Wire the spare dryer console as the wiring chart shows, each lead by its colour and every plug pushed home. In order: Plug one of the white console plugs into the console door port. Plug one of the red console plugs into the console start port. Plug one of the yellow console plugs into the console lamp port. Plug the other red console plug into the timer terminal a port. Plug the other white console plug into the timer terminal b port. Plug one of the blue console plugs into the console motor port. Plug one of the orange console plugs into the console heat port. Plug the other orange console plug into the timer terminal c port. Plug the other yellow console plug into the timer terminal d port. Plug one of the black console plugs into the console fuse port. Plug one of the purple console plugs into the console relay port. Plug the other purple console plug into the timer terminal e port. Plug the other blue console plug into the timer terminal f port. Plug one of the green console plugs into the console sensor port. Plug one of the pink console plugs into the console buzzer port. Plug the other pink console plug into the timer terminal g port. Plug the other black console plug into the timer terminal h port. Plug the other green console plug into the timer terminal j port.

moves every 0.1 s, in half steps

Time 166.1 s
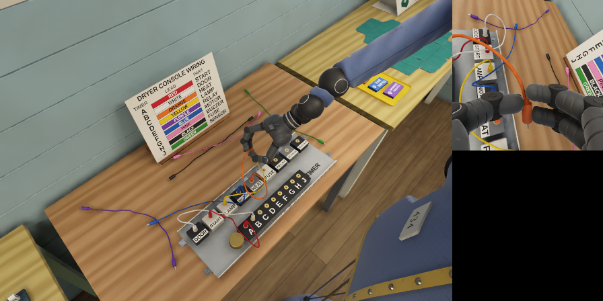C554 R516709401428568489462475589005t500484659i515507661m485515661e668600451

R549500441468534533500
R544506438470530533500
R542512434470526535500
R536518427471522537500e470582502
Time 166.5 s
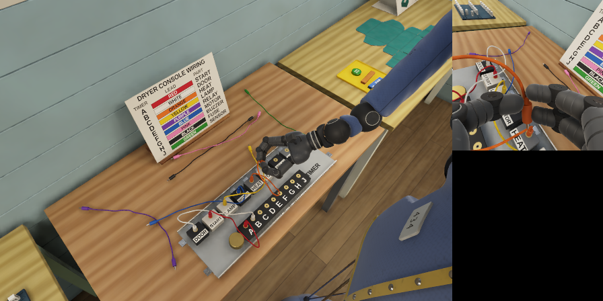C554 R525709389413549494488491599005t500484659i515507661m485515661e671604450

R533524420473520538500
R529532421480516541500
R529546423488512541500
R528556425495508538500
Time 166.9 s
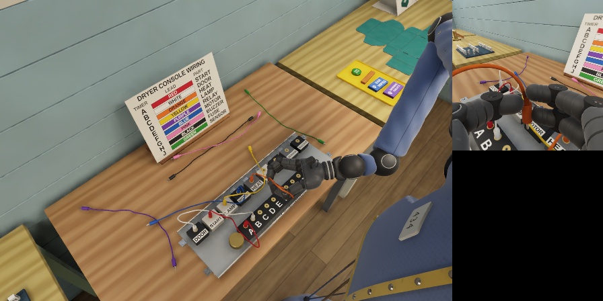C554 R531714374403523498500506600005t500484659i515507661m485515661e662630448

R520574439500506529500
R510592457502504520500e459620459
R489596478e458594466
R469584490e462568475
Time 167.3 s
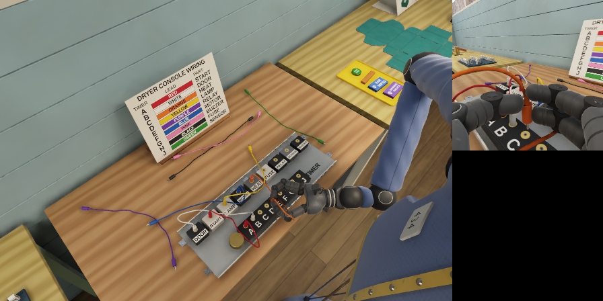C554 R533732366400507501501506600005t500484659i515507661m485515661e653656440

R460554496e469542486
R463522497
R477504497
R491498496
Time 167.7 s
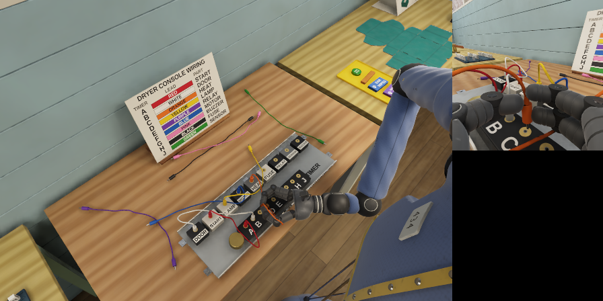C554 R526739366400507501502506600005t500484659i515507661m485515661e648663438

hold
hold
hold
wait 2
R500498500
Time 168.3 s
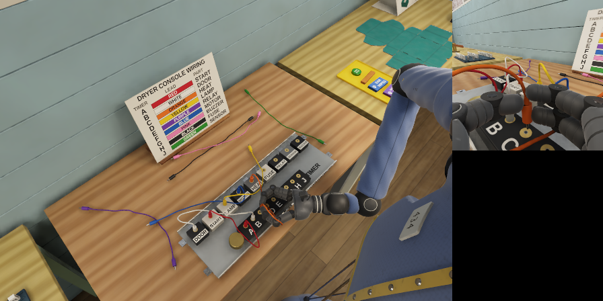C554 R526739366400508501502506600005t500484659i515507661m485515661e648663438

hold
hold
hold
R499498496498500500500
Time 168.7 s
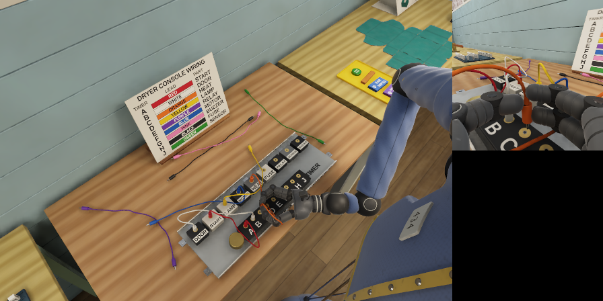C554 R525739366400508501502506600005t500484659i515507661m485515661e648662438

R498502492494500501500
R498504492494500501500
hold
R500500498
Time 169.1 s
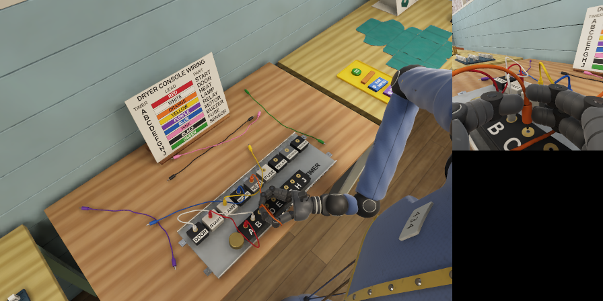C554 R525740365400507501502509600005t500484659i515507661m485515661e647664437

R500504498
R500506498
R497506496
R497506496
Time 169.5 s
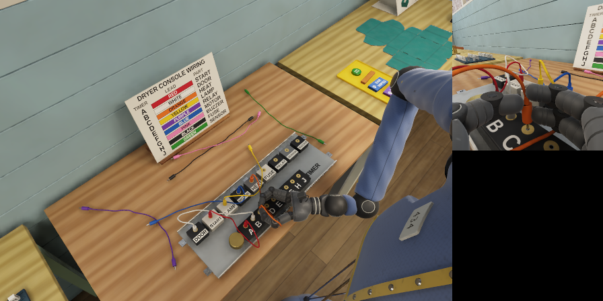C554 R525742365400507501502509600005t500484659i515507661m485515661e647665437

R500506498
R502504498
R502506498
R502504498500500498500
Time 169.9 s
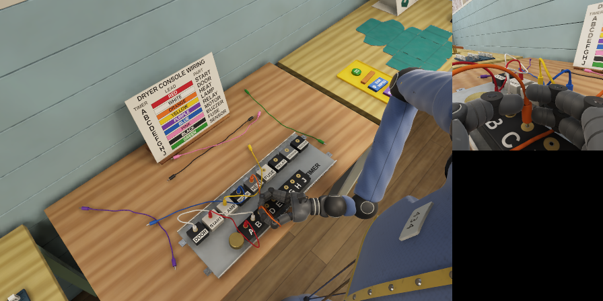C554 R524743365400507501502509600005t500484659i515507660m485515661e647665436

R502502498
hold
hold
R501504496t500509495i500492496m500492496
R501510496t500513493i500489494m500488494
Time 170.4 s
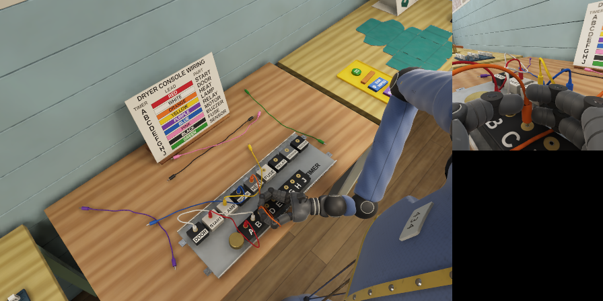C554 R524743365400508501502509600004t500484659i515506660m485515661e647665436

R502512498
R504512497t500513493
R504514497
R502516498
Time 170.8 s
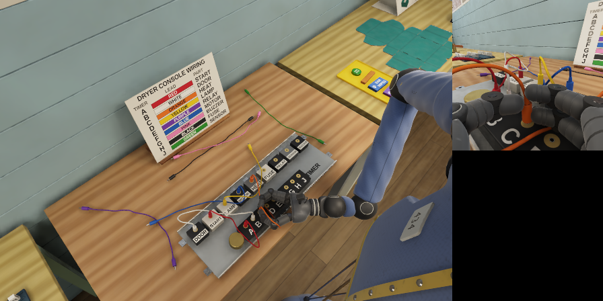C554 R524745365400508501502509600003t500484658i515506660m485514660e646666436

R502516498
hold
hold
R504506497i500490494
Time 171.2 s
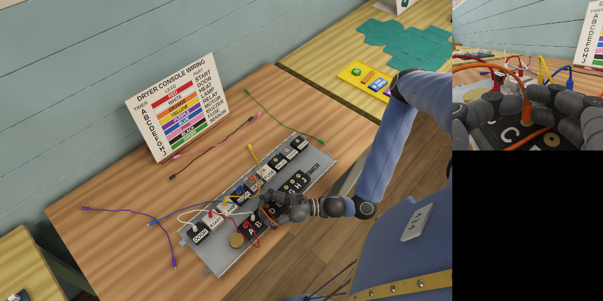C554 R524745365400509501502508600003t500484658i515506660m485514660e646666436

R504498497t500510495i500494496m500492496
R502498498496500503500t500503498i500504499m500497498
Rt500499500i500510500m500501499
Rt500498500i500510500m500502499
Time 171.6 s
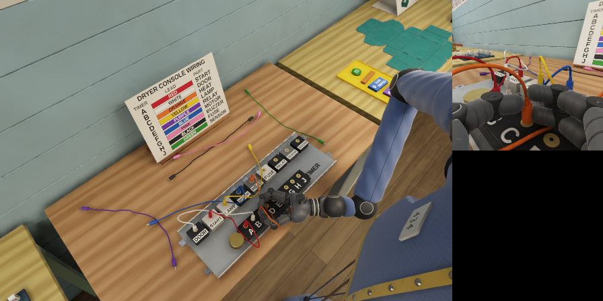C554 R524745365400508501502508600006t500484658i515510660m485515661e647666436

hold
R503494495t500499500i500503500
R504490497e497494505
R502488498
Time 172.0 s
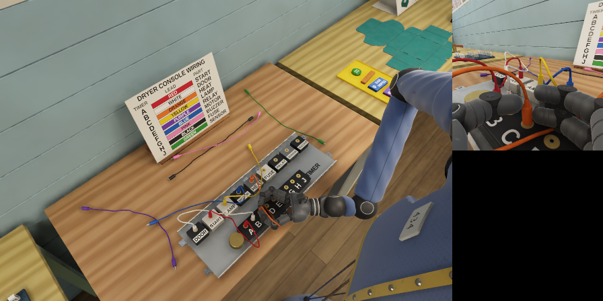C554 R525744365400508501502509600012t500482658i515517660m485517660e646666436

R499488496
R501490496
R502494498
hold
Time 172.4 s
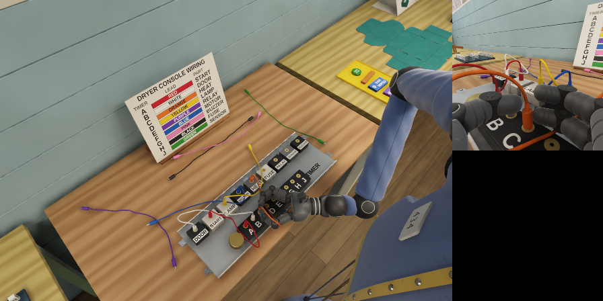C554 R525742365400508501502509600012t500482658i515517660m485517660e647665437

hold
Rt500505500i500496500m500496500
Ri500495500m500495500
Rt500505500i500495500m500501500
Rt500504500i500495500m500501500
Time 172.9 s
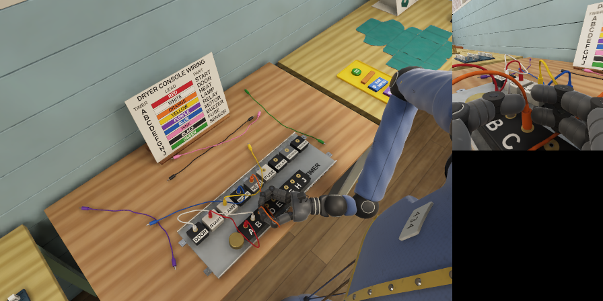C554 R525742365400508501502509600006t500486659i515512660m485515660e646665437

Rt500499499i500495500
Ri500495500
Ri500495500
Rt500499500i500495500
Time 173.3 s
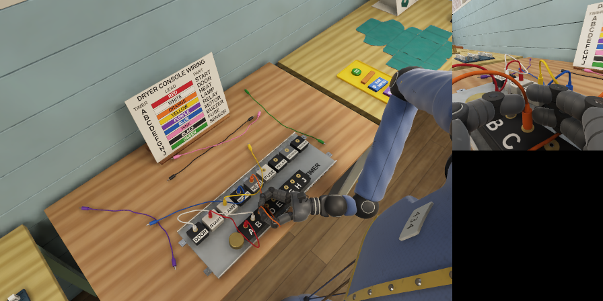C554 R525742365400508501502509600004t500485658i515507660m485517660e646665437

Rt500503499i500499499m500497499
Rt500508497i500496497m500493497
Rt500513493i500492494m500490495
Rt500513492i500491494m500489494
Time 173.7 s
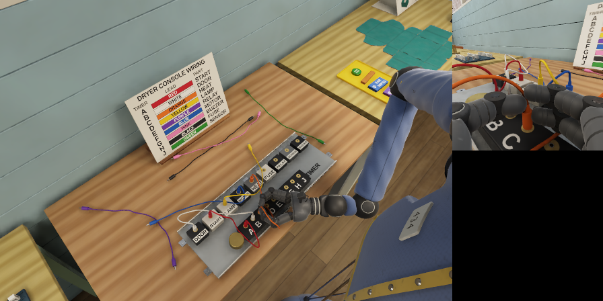C554 R525742365400508501502509600000t500488658i515505659m485515660e646665437

Rt500512493
Ri500491495m500489495
hold
hold
Ri500490495
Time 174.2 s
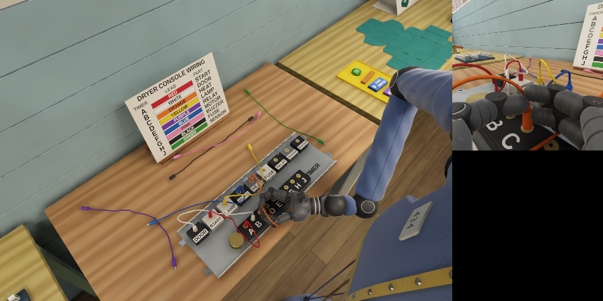C554 R525742365400508501502509600000t500489658i515505659m485515660e646665437

hold
hold
R499502496m500488495
R499508496
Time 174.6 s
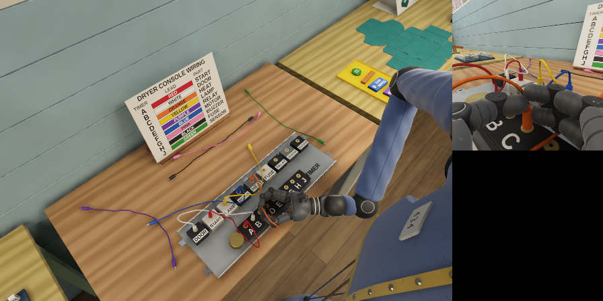C554 R524743365400508501502509600000t500489658i515504659m485515660e646665437

R501510496
R501514496t500512493
R501516496
R501518496
